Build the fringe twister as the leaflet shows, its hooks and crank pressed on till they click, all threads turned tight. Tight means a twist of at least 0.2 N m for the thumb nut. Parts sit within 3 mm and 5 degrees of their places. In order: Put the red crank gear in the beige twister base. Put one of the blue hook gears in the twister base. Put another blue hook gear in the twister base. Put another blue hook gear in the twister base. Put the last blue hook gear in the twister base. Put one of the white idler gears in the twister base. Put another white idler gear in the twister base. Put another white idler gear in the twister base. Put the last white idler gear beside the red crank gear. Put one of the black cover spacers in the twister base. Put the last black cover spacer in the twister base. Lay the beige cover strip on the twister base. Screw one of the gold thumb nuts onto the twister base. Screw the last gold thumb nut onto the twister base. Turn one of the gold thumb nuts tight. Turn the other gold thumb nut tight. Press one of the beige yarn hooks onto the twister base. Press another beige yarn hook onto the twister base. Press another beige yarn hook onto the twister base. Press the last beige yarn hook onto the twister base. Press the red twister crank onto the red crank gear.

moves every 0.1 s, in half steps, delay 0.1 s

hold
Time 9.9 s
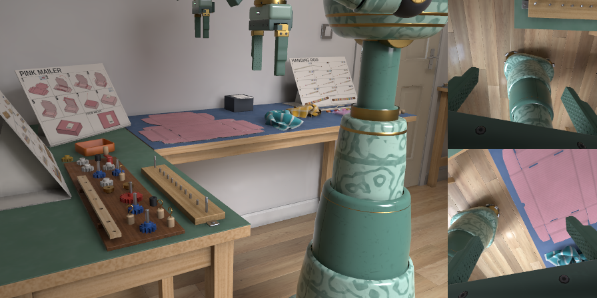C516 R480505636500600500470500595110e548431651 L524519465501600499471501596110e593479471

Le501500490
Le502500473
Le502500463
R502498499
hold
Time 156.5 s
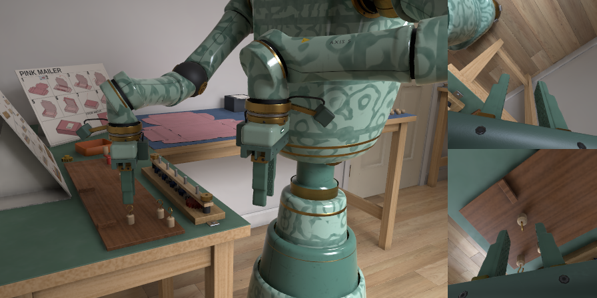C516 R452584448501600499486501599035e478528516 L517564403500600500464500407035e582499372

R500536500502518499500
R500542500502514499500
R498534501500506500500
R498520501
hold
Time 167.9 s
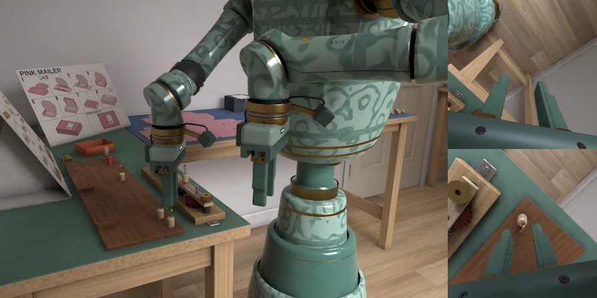C516 R474584445500600500493500400026e476528518 L517564403500600500464500407035e582499372

R500500500499462498500
R501498502500462500500
R501498502500462500500
R500500500498462501500
R500500500498460501500
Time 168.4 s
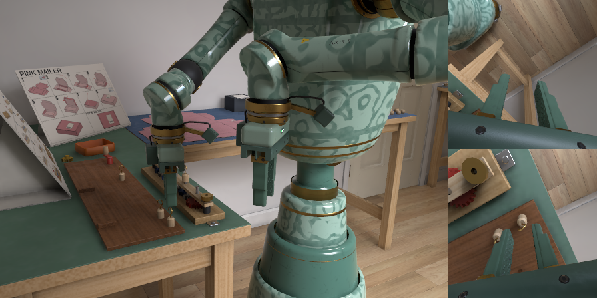C516 R474584446501600500527500404026e475527518 L517564403500600500464500407035e582499372

R500500500500460500500
R500498500500462500500
R500500500500462500500
R501500502500462500500
R501500502500462500500
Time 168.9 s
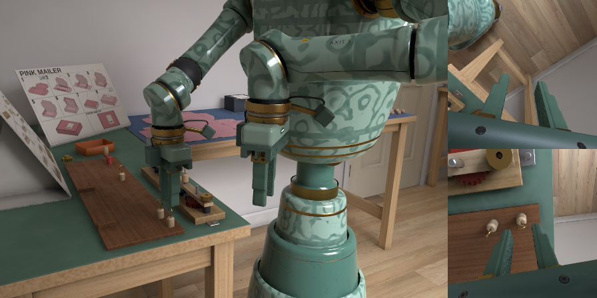C516 R474584445500600500559499419026e474526518 L517564403500600500464500407035e582499372

R501500502500462500500
R498500501500460500500
R498500501499460498500
R500500500499462498500
R501500502500462500500
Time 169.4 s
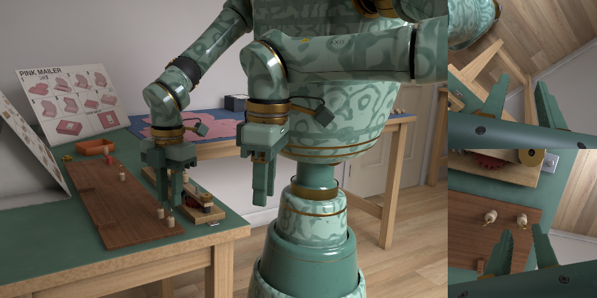C516 R474585446501600499584499445026e473526518 L517564403500600500464500407035e582499372

R500500500500462500500
R500500500500462500500
R500500500500462500500
R501500502500460500500
R499500503500460500500
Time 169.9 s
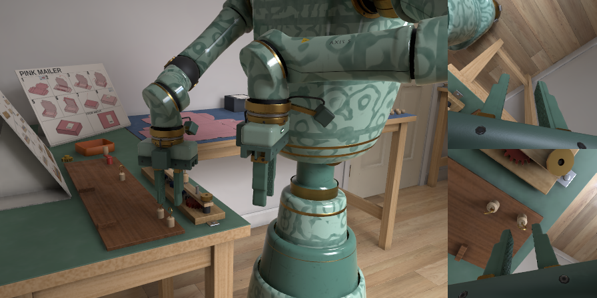C516 R474585446501600500597499478026e473525518 L517564403500600500464500407035e582499372

R501500502500462500500
R500500500500462500500
R500502500500462500500
R500502500500462500500
R501502502500462500500
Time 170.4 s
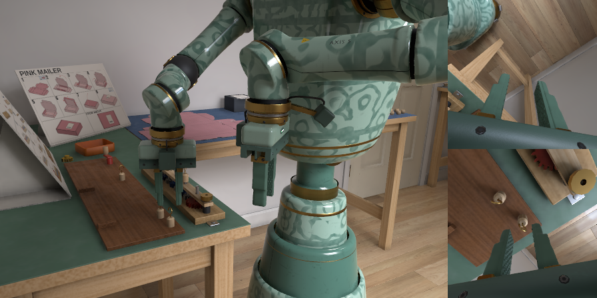C516 R474585446501600500599499513026e472525518 L517564403500600500464500407035e582499372

R501500502500460500500
R498502501498460501500
R498502501497462499500
R502506499499468498500
R505506497500476500500e471456488
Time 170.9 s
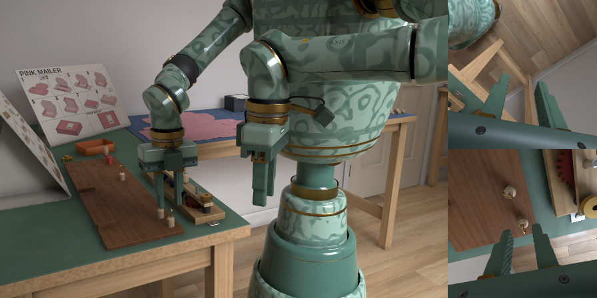C516 R474586446501600499589500546026e472524519 L517564403500600500464500407035e582499372

R500508500e461442487
R492504505e473462496
hold
R501498502500500500500
hold
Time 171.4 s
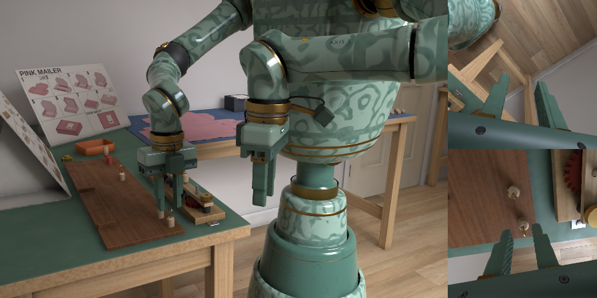C516 R474588446501600499585500553026e467517517 L517564403500600500464500407035e582499372

hold
R501506502500512500500
R501514502500524500500
R501522502500526500500
R503524501500520500500
